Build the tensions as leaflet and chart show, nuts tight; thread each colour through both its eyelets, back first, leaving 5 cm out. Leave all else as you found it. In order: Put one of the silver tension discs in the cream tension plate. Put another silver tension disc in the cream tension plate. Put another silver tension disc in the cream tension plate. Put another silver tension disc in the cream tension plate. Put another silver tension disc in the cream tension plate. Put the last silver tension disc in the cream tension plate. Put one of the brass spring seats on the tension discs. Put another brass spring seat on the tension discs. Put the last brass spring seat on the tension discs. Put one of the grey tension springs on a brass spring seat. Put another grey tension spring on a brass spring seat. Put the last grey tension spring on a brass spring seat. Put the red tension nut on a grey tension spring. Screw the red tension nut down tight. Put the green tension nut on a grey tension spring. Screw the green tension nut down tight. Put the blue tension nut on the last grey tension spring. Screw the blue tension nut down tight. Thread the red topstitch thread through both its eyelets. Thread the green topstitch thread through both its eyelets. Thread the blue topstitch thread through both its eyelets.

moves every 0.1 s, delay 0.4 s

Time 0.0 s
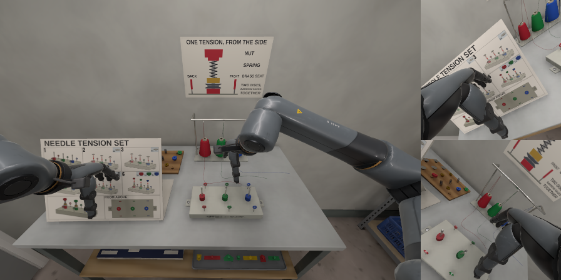C534 R521587340500600500488500599096t517487622i529606624m506607625r482607621e608560293 L425590313500600499513499401096t517513622i529394623m506393625r482393621e386521213 E493533

hold
R500499500 L500499500
R500495500e500495500 L500495500e500495500
R500490500e500490500 L500490500e500490500
R500485499e500485500 L500485500e500485500
R500482499e500482500 L500481499e500482500
R500477500e500479500 L500477499e500479499
R500474500e499477501 L500474500e501477499
R500475500e500477501 L500475500e501477499
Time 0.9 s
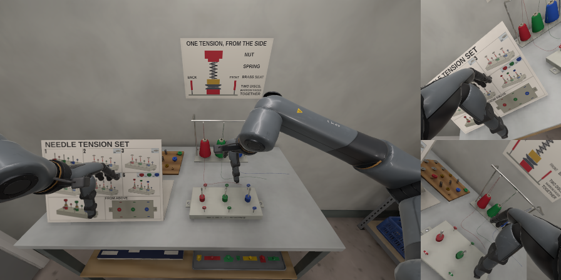C534 R521587340500600500488500599096t517487622i529606624m506607625r482607621e608559293 L425590313500600499513499401096t517513622i529394623m506393625r482393621e386520213 E493533

R500477500e500478500 L500477500e501478499
R500480500e500480500 L500480500e500480500
R500480500e500480500 L500481500e500481500
R500481500e500480500 L500481500e500481500
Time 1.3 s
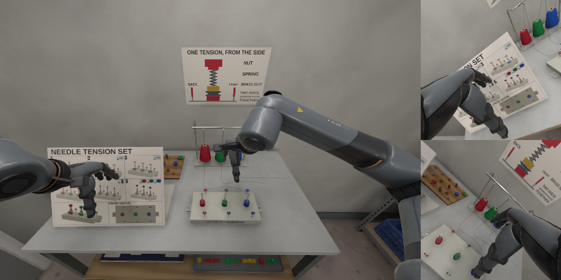C534 R521586340500600500488500599096t517487622i529606624m506607625r482607621e608558294 L425588313500600499513499401096t517513622i529394623m506393625r482393621e386519213 E493533

R500481500e500481500 L500481500e500481500
R500481500e500482500 L500481500e499481501
R500480500e500480500 L500480500e500479501
R500479500e500478500 L500478500e500479500
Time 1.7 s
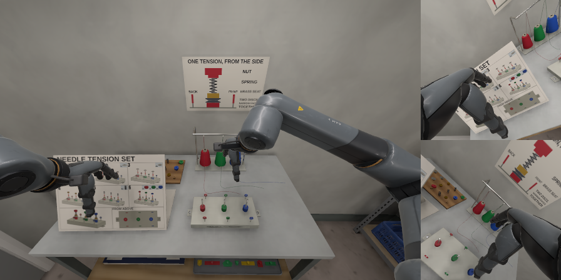C534 R521585340500600500488500599096t517487622i529606624m506607625r482607621e608558294 L425588313500600499513499401096t517513622i529394623m506393625r482393621e386519213 E493533

R500479500e500479500 L500479500e500479500
R500479499e500480500 L500480500e500479500
R500479499e500479500 L500479500e500479500
R500479500e500479500 L500478500e500479500
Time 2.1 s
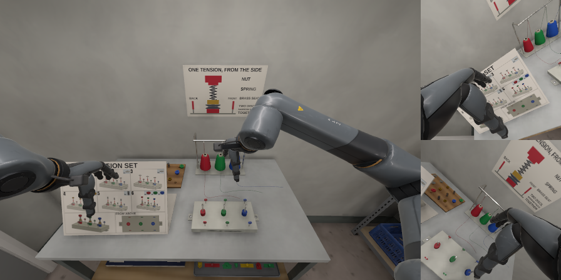C534 R521586340500600500488500599096t517487622i529606624m506607625r482607621e608558294 L425588313500600499513499401096t517513622i529394623m506393625r482393621e386519213 E493533

R500479500e500479500 L500479500e500479500
R500480500e500479500 L500480500e500479500
R500481500e500480500 L500481500e500480500
R500480500e500480500 L500480499e500481500
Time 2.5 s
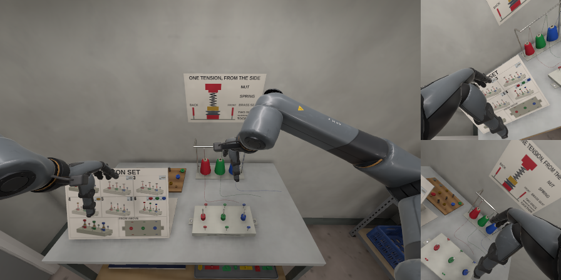C534 R521586340500600500488500599096t517487622i529606624m506607625r482607621e608558294 L424588313500600499513499401096t517513622i529394623m506393625r482393621e386519213 E493533

R500479500e500480500 L500479499e500480500
R500479500e500479500 L501479500e500479500
R500481500e500480500 L500481500e500480501
R501483500e501481499 L500483500e499481501
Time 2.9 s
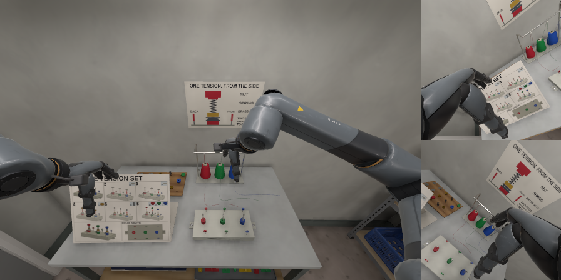C534 R521586340500600500488500599096t517487622i529606624m506607625r482607621e608558294 L424588313500600499513499401096t517513622i529394623m506393625r482393621e386519213 E493533

R500486500e501482499 L500486500e499481502
R500490500e501488499 L500491500e499487502
L500496500
hold
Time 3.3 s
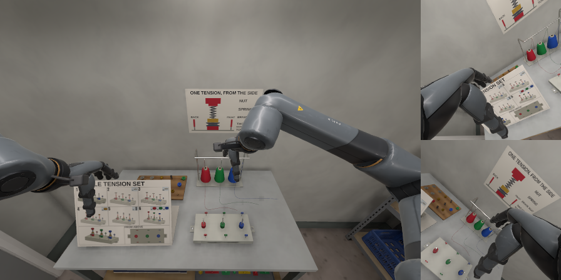C534 R521586340500600500488500599096t517487622i529606624m506607625r482607621e608558294 L424589313500600499513499401096t517513622i529394623m506393625r482393621e386519213 E493533

hold
hold
hold
B500500502
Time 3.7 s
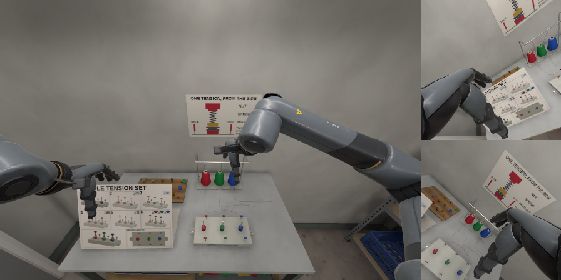C534 R521588340500600500488500599096t517487622i529606623m506607625r482607621e608560293 L425590313500600499513499401096t517513622i529394623m506393625r482393621e386521213 E493533

B498500508
B495500520
R499499499 B493500533
L498499497 B491500544
B488499553
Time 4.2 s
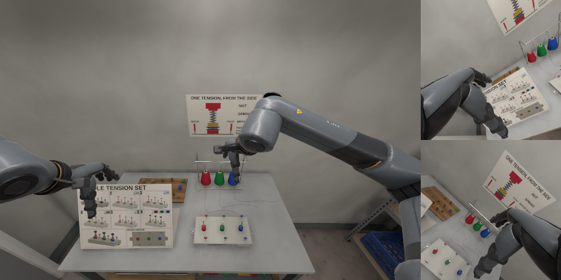C534 R521587340500600500488500599096t517487622i529606624m506607625r482607621e608560293 L425590313500600499513499401096t517513622i529394623m506393625r482393621e386521213 E493533

R498499498 B486499560
B484499567
L500499498 B483499572
B482499577
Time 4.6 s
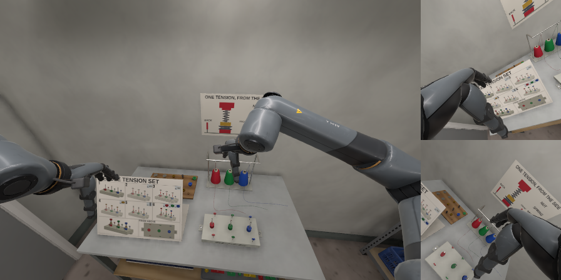C534 R521587340500600500488500599096t517487622i529606623m506607625r482607621e608560293 L424590313500600499513499401096t517513622i529394623m506393625r482393621e386520213 E493533

R500499499 B482499578
B482499578
B483499576
B484499573
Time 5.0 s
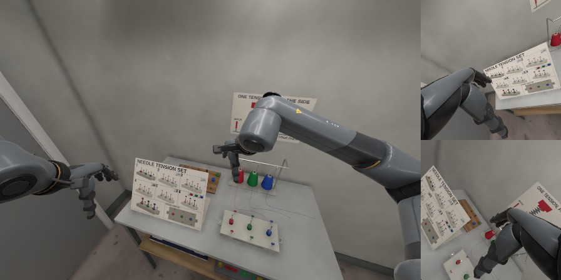C534 R520587340500600500488500599096t517487622i529606623m506607625r482607621e608560293 L424590313500600499513499401096t517513622i529394623m506393625r482393621e386520212 E493533

B485499567
B486499561
B487499553
L501500501 B490499543
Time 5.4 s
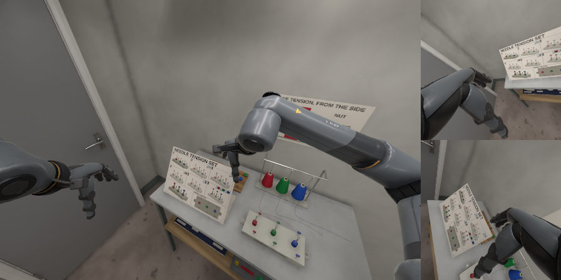C534 R520587340500600500488500599096t517487622i529606623m506607625r482607621e608560294 L424590313500600499513499401096t517513622i529394623m506393625r482393621e387520213 E493533

R501500500 L501500501 B493499531
B495499520
R502501502 L502500502 B498500509
R503501501 L502500502 B503500502
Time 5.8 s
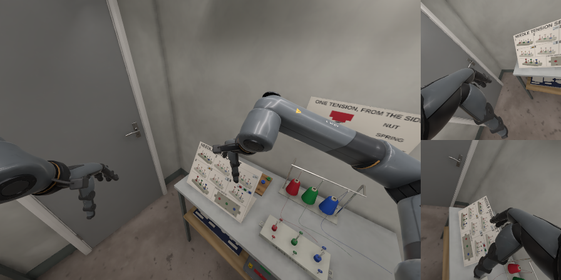C534 R520587340500600500488500599096t517487622i529606623m506607625r482607621e608560294 L424590313500600499513499401096t517513622i529394623m506393625r482393621e386520213 E493533

B512500501
B523500503
B533500507
B541500509
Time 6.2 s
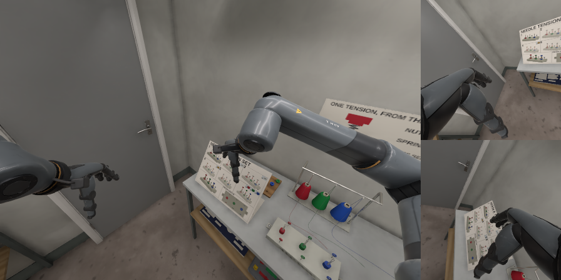C534 R521587340500600500488500599096t517487622i529606623m506607625r482607621e608560294 L425590313500600499513499401096t517513622i529394623m506393625r482393621e386521214 E493533

B549500511
B556500512
B561501512
B564501513
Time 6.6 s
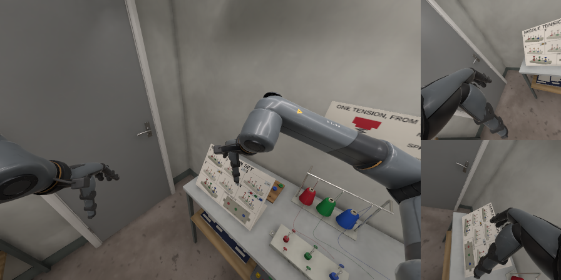C534 R521587340500600501488499599096t517487622i529606623m506607625r482607621e608560294 L424590313500600499513499401096t517513622i529394623m506393625r482393621e386521214 E493533

L500500501 B566501512
B567501511
B566501511
B562500510
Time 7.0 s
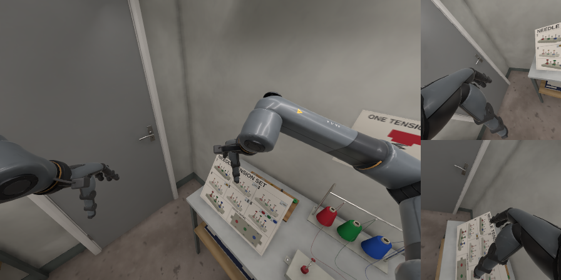C534 R521587340500600500488500599096t517487622i529606624m506607625r482607621e608560294 L424590313500600499513499401096t517513622i529394623m506393625r482393621e386521213 E493533

B558500509
B552500510
B544500510
B536500507
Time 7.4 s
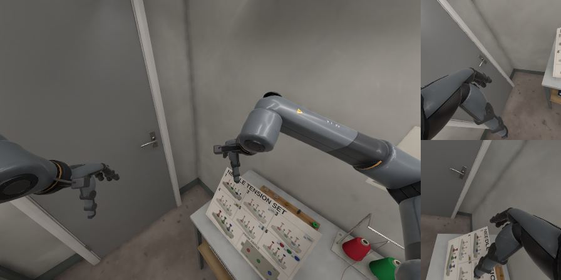C534 R521587340500600500488500599096t517487622i529606623m506607625r482607621e609560293 L425590313500600499513499401096t517513622i529394623m506393625r482393621e386521212 E493533

B527500505
B517500503
hold
B501500495
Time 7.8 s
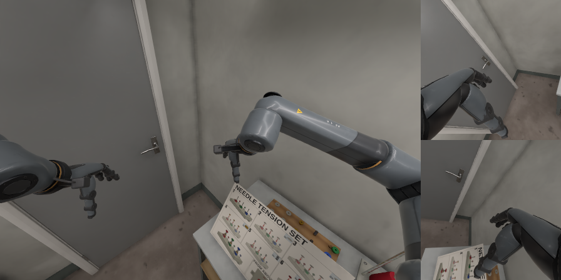C534 R521588340500600500488500599096t517487622i529606623m506607625r482607621e609560292 L425590313500600499513499401096t517513622i529394623m506393625r482393621e386521212 E493533

B499500489
B499500481
B500500475
R501501503 L501501503 B500500469
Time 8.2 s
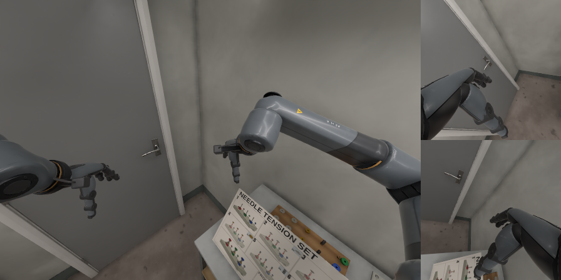C534 R521587340500600500488500599096t517487622i529606623m506607625r482607621e609560293 L425590313500600499513499401096t517513622i529394623m506393625r482393621e386521213 E493533

B500500464
B500500458
B500500452
R502499498 L501499499 B499500447
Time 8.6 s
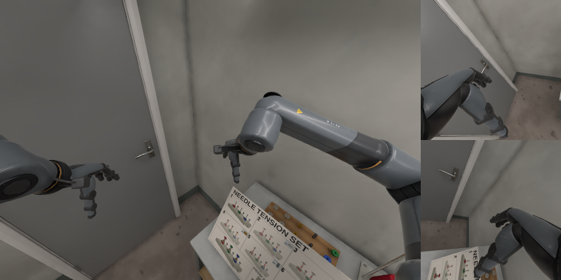C534 R521587340500600500488500599096t517487622i529606623m506607625r482607621e609560293 L425590313500600499513499401096t517513622i529394623m506393625r482393621e386521213 E493533

B499500442
B500500437
L501500501 B500500433
B499500429
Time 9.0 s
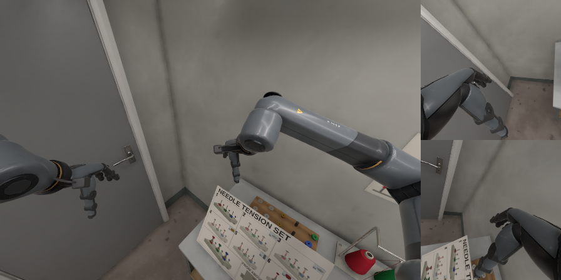C534 R521587340500600500488500599096t517487622i529606623m506607625r482607621e609560293 L425590313500600499513499401096t517513622i529394623m506393625r482393621e386521214 E493533

B499500426
B500500422
B500500419
R501500500 L501500500 B499500418
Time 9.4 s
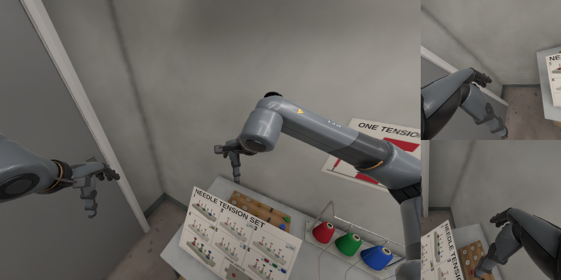C534 R521587340500600500488500599096t517487622i529606623m506607625r482607621e609559293 L425590313500600499513499401096t517513622i529394623m506393625r482393621e386521213 E493533

B499500416
B500500414
B500500413
B499500414
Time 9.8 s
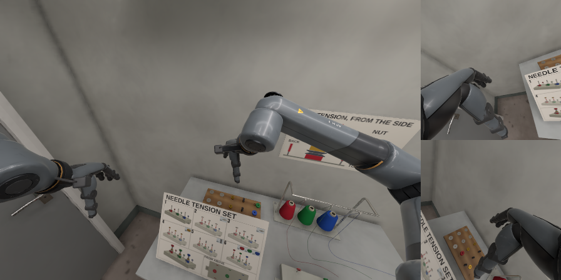C534 R521587340500600500488500599096t517487622i529606623m506607625r482607621e609560293 L425590313500600499513499401096t517513622i529394623m506393625r482393621e385521214 E493533

B499500414
B500500416
B500500418
B499500420
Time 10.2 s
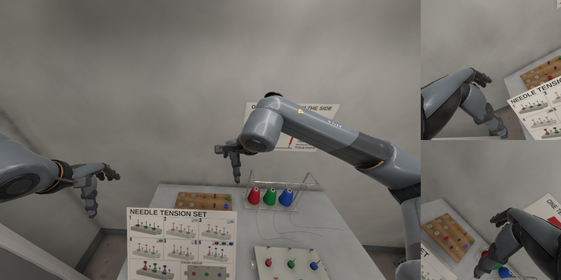C534 R521587340500600500488500599096t517487622i529606623m506607625r482607621e609559293 L425590313500600499513499401096t517513622i529394623m506393625r482393621e385521214 E493533

B499500421
B499500425
B500500429
B500500434
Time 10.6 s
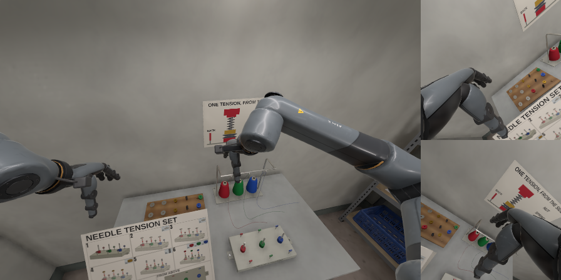C534 R521587340500600500488500599096t517487622i529606623m506607625r482607621e609559293 L425590313500600499513499401096t517513622i529394623m506393625r482393621e385521214 E493533

R499500500 B500500438
B499500442
L499500499 B499500447
B500500453
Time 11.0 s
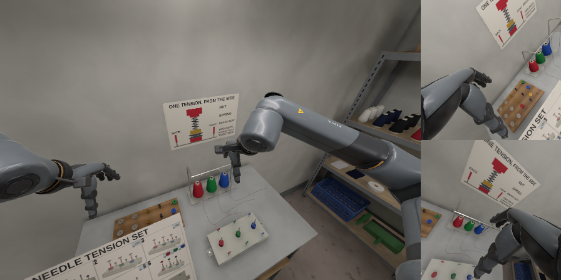C534 R521587340499600500488500599096t517487622i529606623m506607625r482607621e609560293 L425590313500600499513499401096t517513622i529394623m506393625r482393621e385521214 E493533

B500500460
R499500500 B500500466
L499500500 B500500472
B500500477
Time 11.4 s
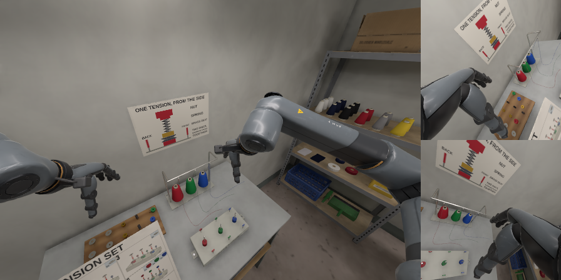C534 R521587340500600500488500599096t517487622i529606623m506607625r482607621e609560293 L425590313500600499513499401096t517513622i529394623m506393625r482393621e385521214 E493533

L499500499 B500500484
R499500499 B500500491
R499500500 L499500499
hold
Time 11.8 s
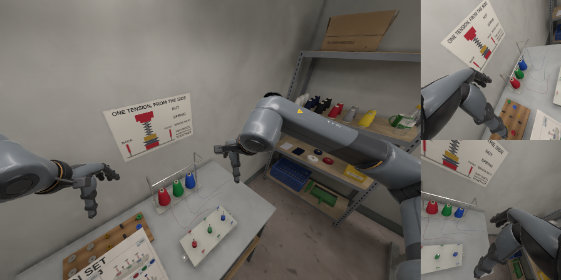C534 R521587340500600500488500599096t517487622i529606623m506607625r482607621e609560293 L425590313500600499513499401096t517513622i529394623m506393625r482393621e385521213 E493533

L499500500
hold
hold
hold
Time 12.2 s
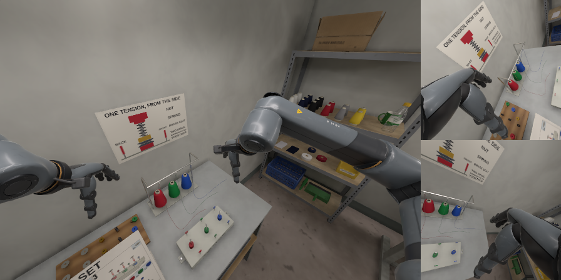C534 R521587340500600500488500599096t517487622i529606623m506607625r482607621e608560293 L425590313500600499513499401096t517513622i529394623m506393625r482393621e386521213 E493533

E504504
E524523
E554553
E583581
E596595
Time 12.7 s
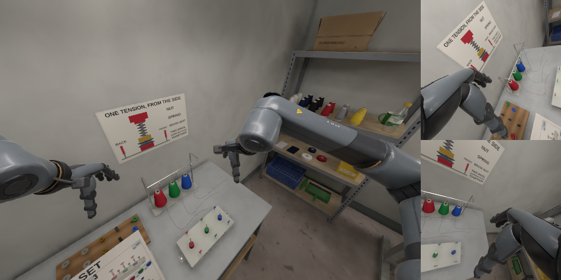C534 R521587340500600500488500599096t517487622i529606623m506607625r482607621e609560293 L425590313500600499512499401096t517513622i529394623m506393625r482393621e386521214 E493534

E589588
E561561
hold
hold
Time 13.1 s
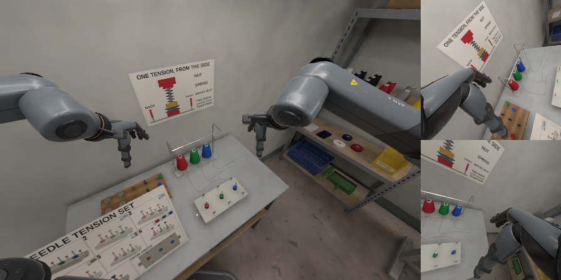C550 R552581333500600500517500599096t517487622i529606623m506607625r482607621e623554263 L453584334500600499484499401096t517513622i529394623m506393625r482393621e387515250 E510550

hold
hold
hold
hold
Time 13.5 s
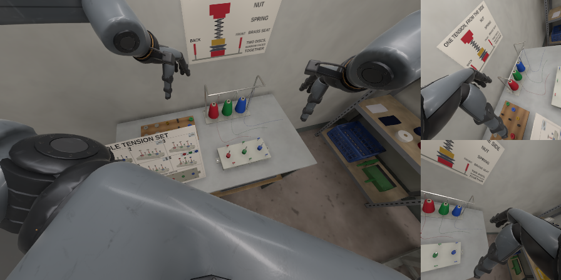C562 R573577323500600500537500593096t517487622i529606623m506607625r482607621e627550240 L475580345500600499463499407096t517513622i529394623m506393625r482393621e393511276 E522562

hold
Lm500504500
Lm500524498r501516502
Lm500550481r504543493
Li500501500m500556457r505562466
Lm500537456r503549448
Lm500515472r501525457
hold
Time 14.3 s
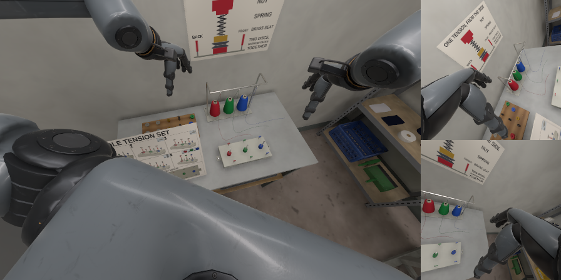C562 R573577323500600500538500593096t517487622i529606623m506607625r482607621e627550239 L476580346500600499463499407095t517513622i529394623m506407624r483401622e393511277 E522562

Lm500501495r500501493
Lr500500495
Rm500496500 Lr500499496
Rm500476498r501485501
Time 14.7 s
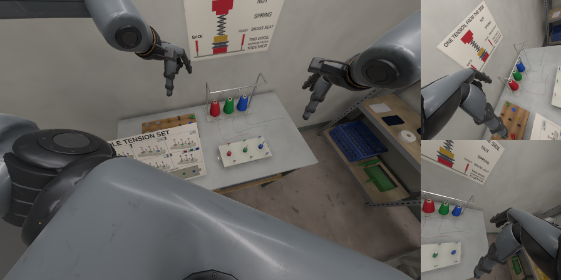C562 R573577323500600500538500593096t517487622i529606623m506607625r482607621e627550239 L476580346500600499463499407071t517513622i529395624m506455579r487460573e393511277 E522562

Rm500449481r504457493
Ri500499500m500444457r505437466
Rm500463456r503450449
Rm500486472r501475456
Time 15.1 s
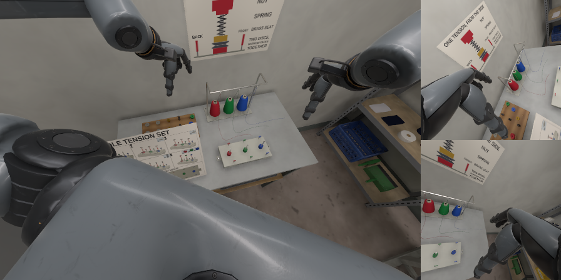C562 R573577323500600500538500593096t517487622i529606623m506605625r482607621e627550239 L476580346500600499463499407071t517513622i529395624m506456575r487460567e393511277 E522562

Rm500497491
Rm500499495r500500492
Rt500501500i499496501r500501496 Lt500498500i499504501
R497502497498500502500t500507502i499488502 L504501498498499498500t500493502i499512502
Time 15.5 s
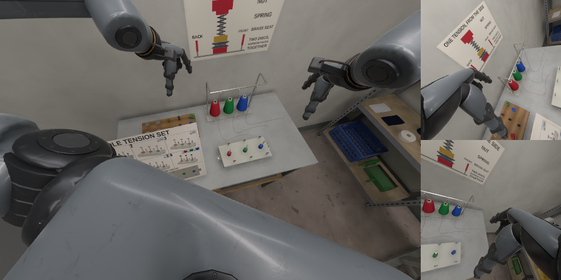C562 R573577323500600500538500593071t517487622i529605624m506546583r487541582e627550239 L476580346500600499463499407071t517513622i529395624m506456575r487460567e393511277 E522562

R493504493495500505500t500512502i498484499 L510503496496499495500t500488502i498516499
R488505488492500509500t500514501i499486496 L518505494493498491500t500486501i499514496
R484506484490501513500i499489490 L523507492489497487500i499511490
R483506481488501514500t500506500i499489486 L526506491488497486500t500494500i499511486
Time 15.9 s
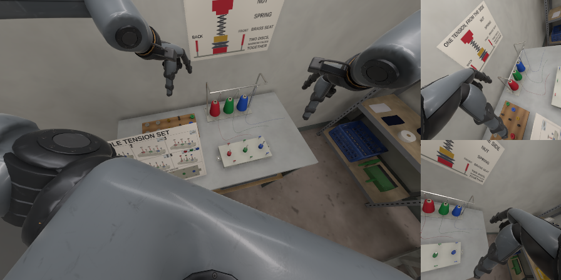C562 R573577323499600500538500593070t517487622i529603624m506544576r487540568e627550239 L476580345500600499463499407070t517513622i529397624m506456575r487460567e393511277 E522562

R482504479487501515500i499489489 L526505490488497486500i499511489
R482501479488500515500t500501496i499490493 L526503489488496486500t500499496i499510493
R482499479487500514500t500506492i500497498 L525501489487496486500t500494492i500503498
R482496479487500514500t500512484i499496499 L524500489487496486500t500488484i499504499
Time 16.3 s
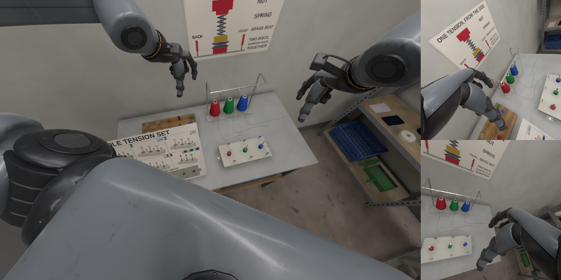C562 R567580316484598488537517591045t517502626i527583618m506544575r487541567e627552239 L485582342515598486466492406045t517497626i527416618m506456575r487460567e392517284 E522562

R483495479487500515500t500511486i500498500 L524499490487496486500t500490486i500502500
R484492480487500514500t500509491 L523497491487496487500t500491491
R485490480487500514500t500501501i500498500 L522495491487495487500t500499501i500502500
R486487481487499514500t500505499i499493498m500500498r500500498 L521494491487495487500t500495499i499507498m500500498r500500498
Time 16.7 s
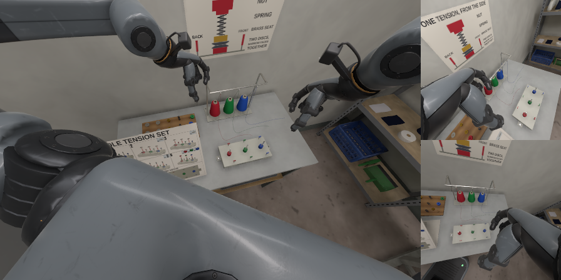C562 R558580307464588470531542585035t517508620i526573609m506544575r487541567e627556239 L497583337536589470469481407034t517492620i526427609m506456575r487460567e392523291 E522562

R487486480486499514500i500501500m500499500r500499500 L521493491487495487500i500500501m500501500r500501500
R488483481486499514500i500499499m500500499r500500499 L520491492487495488500t500500497i500498500
R489482482487498514500i500504501m500500501r500500501 L518490493487495488500t500498499m500500501r500500501
R490480483487498514500 L517489494487495488500
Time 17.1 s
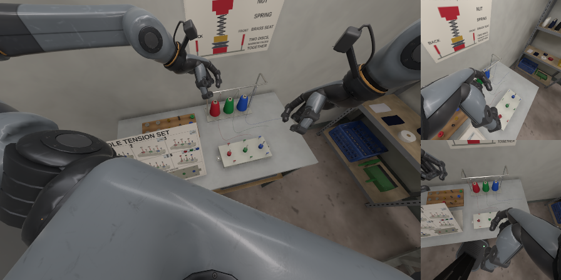C562 R550575297447572455520562576024t517517610i526571609m506544575r487541567e626560238 L507581332554572458470469410024t517483610i526429609m506456575r487460567e392530295 E522562

R492478483487498514500 L517488495486495487500
R494477484487498514500 L516487496486495488500
R496476484486498514500 L514487497486495488500
R498474485486497514500 L513487498486494488500
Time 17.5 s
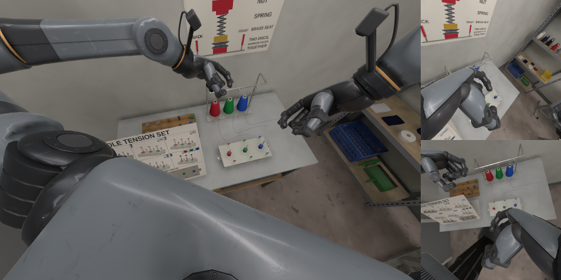C562 R545567288435549441503579562019t517521608i526570608m506544575r487540566e625564238 L516576329569552450470457415021t517480607i526429609m506456575r487460567e393535299 E522562

R499473487487497514500 L512486500486494489500
R501472488487497514500 L511485501486494489500
R503472489487497514500 L510485502486494489500
R506472490487496514500 L509485503486494489500
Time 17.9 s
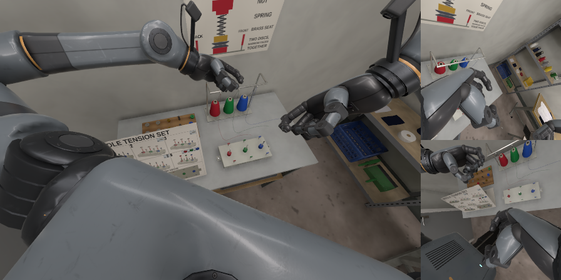C562 R542556281430522432484588545020t517521607i526571609m506544575r487540567e624567238 L523570328581527448468445423019t517478608i526429609m506456575r487460567e394541301 E522562

R507471491487496515500 L507485505486494489500
R509470493487496515500 L506485506486493489500e501510502
R511471494488495514500 L505485507486493490500
R513472495488495514500 L503485508485493490500
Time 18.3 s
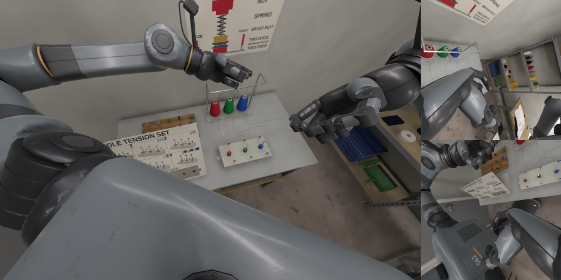C562 R543542276431494428464590526020t517521607i526571609m506544575r487540567e623571238 L528562328588503452465435432019t517478608i526429609m506456575r487460567e395547303 E522562

R515472496487495514500 L502487510485493490500
R517472498488495514500 L501488511486493491500
R519473499488494514500 L500488512486493491500
R521474500488494515500e498507498 L499489513485492491500
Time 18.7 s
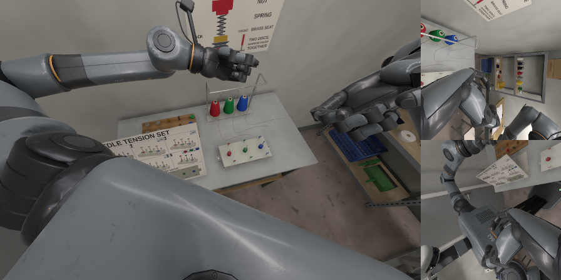C562 R548529272440466427444583507020t517521607i526571609m506544575r487540567e622575238 L531555332591479463460428443019t517478608i526429609m506456575r487460567e395552304 E522562

R523475501488494515500 L498489514485492491500
R524477503488494514500 L497491515485492491500
R525478504488494514500 L495492516485492491500
R526480506489494515500 L494494517485491492500
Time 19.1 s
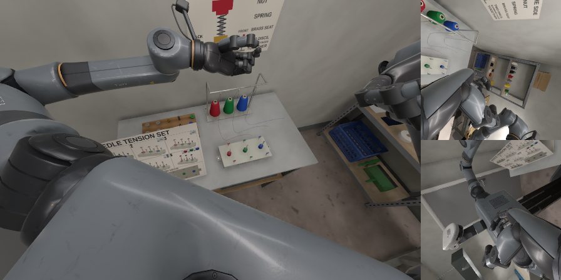C562 R556516272456442432429569488020t517521607i526571609m506544575r487540567e620578238 L531549337590460480456422455019t517478608i526429609m506456575r487460567e395557303 E522562

R527481507489493515500 L494496518485491493500
R529483508489493514500e496507499 L493497519485491493500
R530485509489493514500e497506498 L491499519485491493500
R530488510489493515500 L490501518485491494500
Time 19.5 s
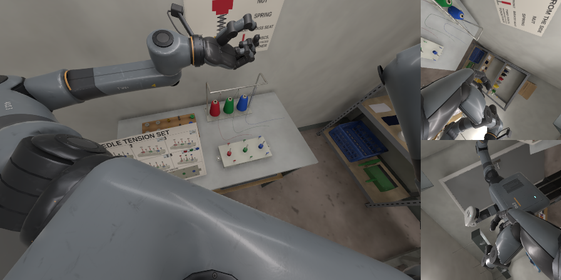C562 R568504273475423440418549471020t517521607i526571609m506544575r487540567e619581238 L529545345585447501450420468019t517478608i526429609m506456575r487460567e396561303 E522562

R530489511489492515500 L490503519485490494500
R530491512489492514500 L489504519485490494500
R531494514489492514500 L488506520485490495500
R531496515489492514500e495508498 L487508520485490496500
